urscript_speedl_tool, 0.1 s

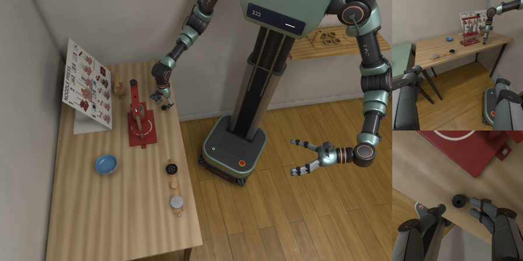R -117 1104 875, 0 100 0, -77 0 64, 44, tips 0 -31 145, 12 31 146, -12 30 147. L 436 897 467, -89 41 17, 24 11 97, 126, tips 0 75 145, 12 -74 147, -12 -74 147. Base. Camera 1152, 4 84 54, 100 -5 0

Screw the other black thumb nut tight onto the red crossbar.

speedl(in_tool([0.005, -0.004, 0.067, 0.00, 0.00, 0.00]), a=5) # right
rq_move(165) # right
set_thumb([0.000, 0.000, 0.000]) # right
set_index([0.000, 0.000, 0.000]) # right
set_middle([0.000, 0.000, 0.000]) # right
speedl(in_tool([0.000, 0.000, 0.000, 0.00, 0.00, 0.00]), a=5) # left
rq_move(0) # left
set_thumb([0.000, 0.000, 0.000]) # left
set_index([0.000, 0.000, 0.000]) # left
set_middle([0.000, 0.000, 0.000]) # left
set_base([0.000, 0.000, 0.00])
